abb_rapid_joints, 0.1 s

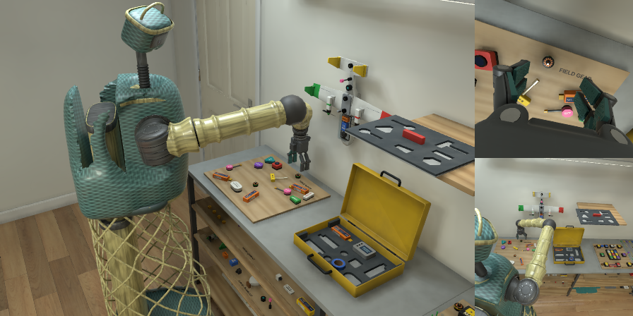R joints 100 0 56 78 -71 -61 52, 762 192 102, 0 -1 -100, 31 -95 1, 90. Torso joints 792. Base. Camera 81 -1703 1188, 17 87 -46, 98 -20 -2
MoveAbsJ [100.3,-0.1,56.2,78.2,-70.7,-60.6,51.6], vmax, fine, tool0;
g_MoveTo 89.7;
Set_torso [791.8];
Set_base [0.0,0.0,0.0];

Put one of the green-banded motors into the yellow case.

MoveAbsJ [99.8,-1.8,56.4,75.9,-70.2,-60.7,51.2], vmax, fine, tool0;
Set_base [-0.1,0.0,0.0];
